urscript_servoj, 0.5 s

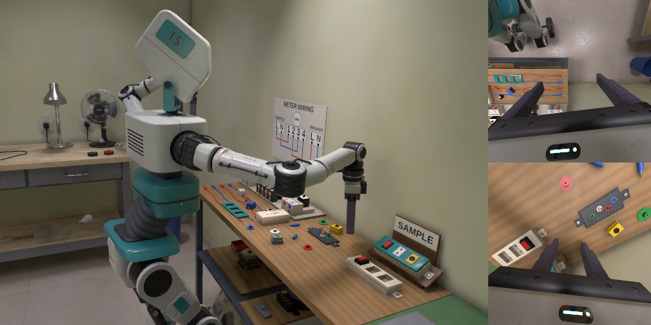R joints 76 66 -67 79 -100 96 -121, 495 -491 87, 4 -4 -100, 75 67 0, 54. L joints 168 73 -130 113 123 -115 40, 301 375 315, 0 0 -100, 0 100 0, 128. Torso joints 310. Base. Camera -460 -1250 605, 54 80 -26, 83 -55 3
servoj([1.3185, 1.1584, -1.1770, 1.3814, -1.7519, 1.6773, -2.1126]) # right
rq_move(148) # right
servoj([2.9235, 1.2678, -2.2614, 1.9657, 2.1453, -2.0094, 0.6943]) # left
rq_move(0) # left
set_torso([0.310])
set_base([0.000, 0.000, 0.0000])

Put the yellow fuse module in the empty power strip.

servoj([1.3255, 1.0848, -1.1828, 1.4168, -1.7591, 1.6225, -2.6356]) # right
set_base([0.000, 0.000, -0.0001])
